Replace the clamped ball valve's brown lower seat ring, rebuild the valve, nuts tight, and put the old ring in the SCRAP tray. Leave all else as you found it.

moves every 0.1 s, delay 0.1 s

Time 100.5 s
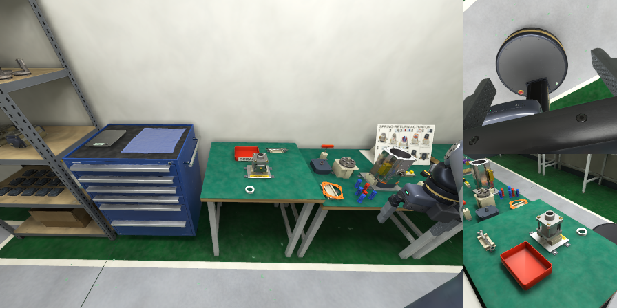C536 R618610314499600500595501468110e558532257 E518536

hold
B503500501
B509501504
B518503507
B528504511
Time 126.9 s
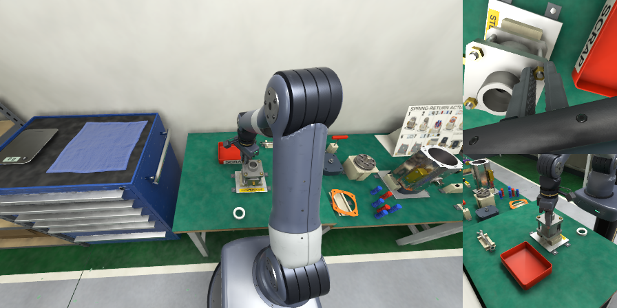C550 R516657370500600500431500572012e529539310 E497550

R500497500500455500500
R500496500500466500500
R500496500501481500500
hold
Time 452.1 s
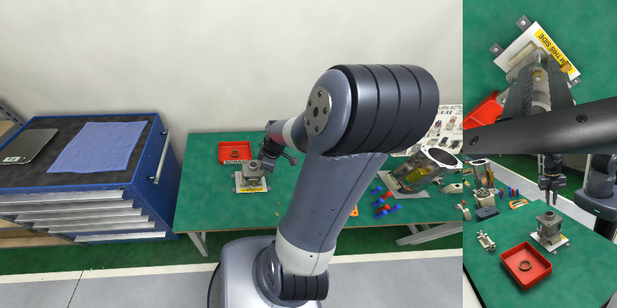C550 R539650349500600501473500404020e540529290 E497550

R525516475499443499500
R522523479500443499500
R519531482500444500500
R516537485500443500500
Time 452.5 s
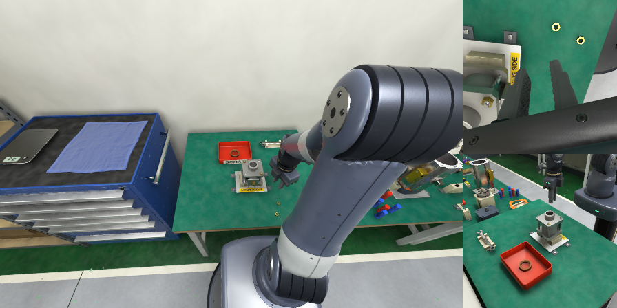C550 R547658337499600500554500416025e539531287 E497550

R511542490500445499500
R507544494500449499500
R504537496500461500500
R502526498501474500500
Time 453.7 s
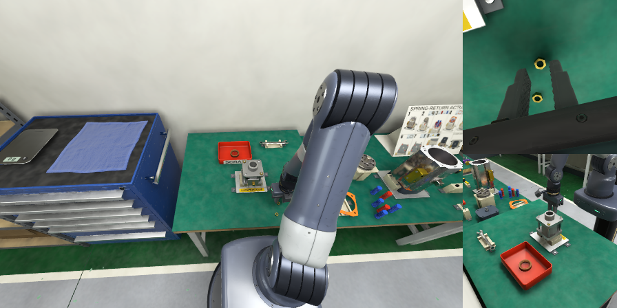C550 R552684331500600500600500506025e548543312 E497550

R500512500
R500507500
R500502500
hold
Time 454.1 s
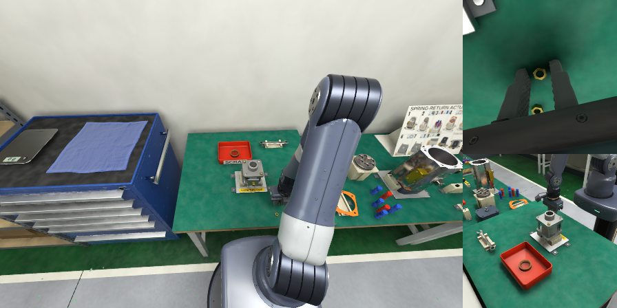C550 R556688333500600500600500506025e553546319 E497550

hold
R500499499500500500485
hold
hold
hold
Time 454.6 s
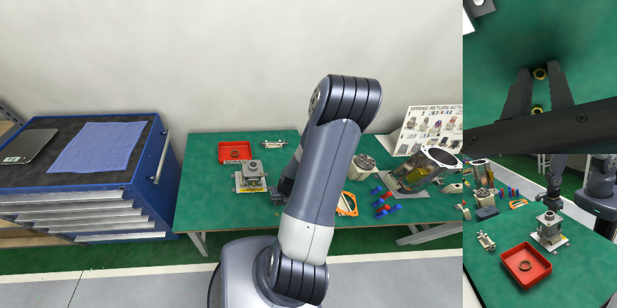C550 R556688333500600500600500506016e553545319 E497550

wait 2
R500500500500500500497
R500500500500500500497
R500500500500500500497
R501500500500500500497
R501500500500500500497
R500500500500500500497
R500500499500500500497
R500500499500500500497
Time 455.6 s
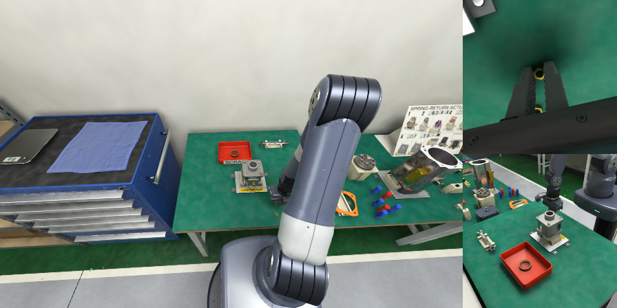C551 R552690332500600500600500505013e549547318 E497550

R500500499500500500497
R500500499500500500497
R500495499500497500497
R500485499500493500497
R500471501500482500497
R498459503500467500497
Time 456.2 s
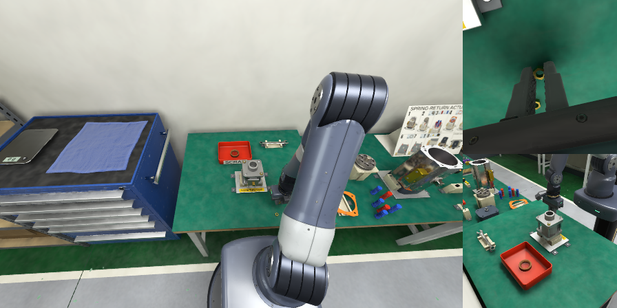C550 R556684333500600500599500514013e552543316 E497550

R496455506500456500497
R494455510500450500506
R492459514500447500500
R489464518500445500500
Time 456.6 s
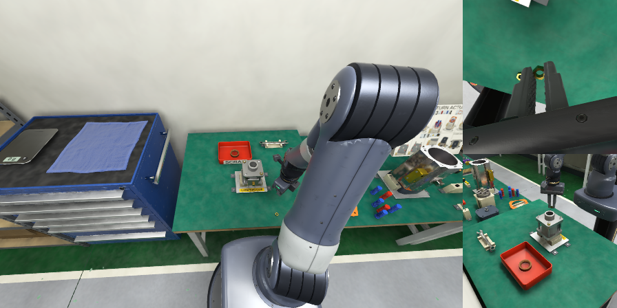C550 R550666335500600500569500572012e543534297 E497550

R487470522500445500500
R486475525500446500500
R485480527500446500500
R483484530500446500500
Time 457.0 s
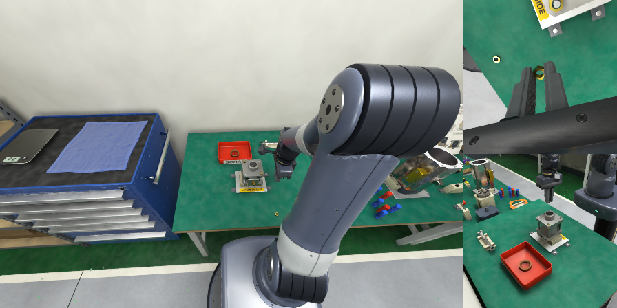C550 R544654345500600500494500600012e539531289 E497550

R481488533500446500500
R480492535500446500500
R479497536501446500500
R479501536501446500500
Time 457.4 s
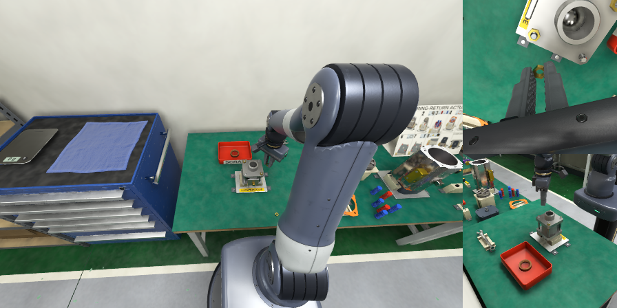C550 R536649360500600499423500564012e536533295 E497550

R483506528500457500500
R492514514500477501500
R498515504501492501500
hold
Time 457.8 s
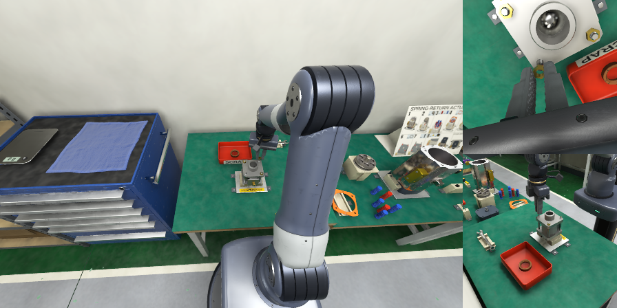C550 R533652371499600499401500517012e537536306 E497550

hold
R501499499
hold
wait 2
R501501499
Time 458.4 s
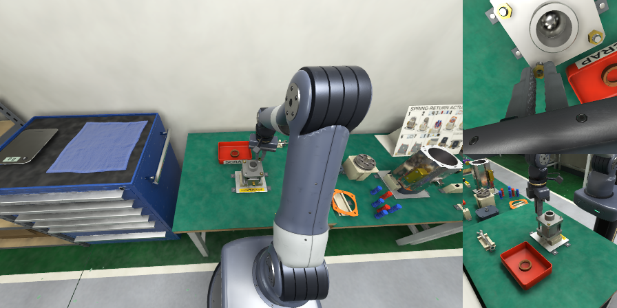C550 R533653371499600500401499517012e537537308 E497550

R500504499
R500505499
R500505499
R501504499
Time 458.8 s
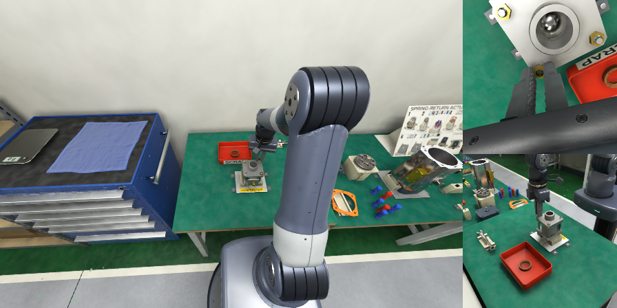C550 R533654371499600500401499517012e537537308 E497550

R501504499
R500503499
hold
hold
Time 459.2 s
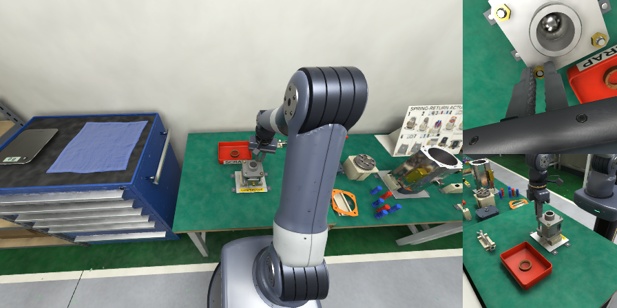C550 R530657369499600500402499517012e533539308 E497550

R500503499499514500500
R500503499499530500500
R500503499500542500500
R500503499500551500500
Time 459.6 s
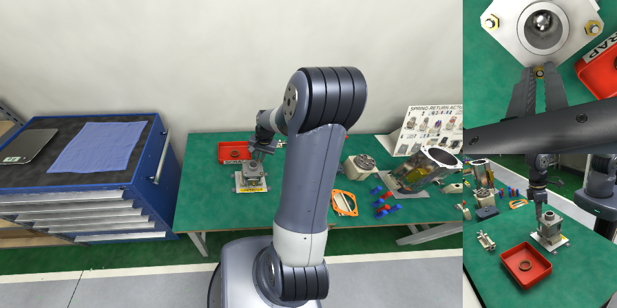C550 R530657369500600500411500545012e533539308 E497550

R500502499500556500500
R501502499500556500500
R501502499500556501500
R501502499500556501500
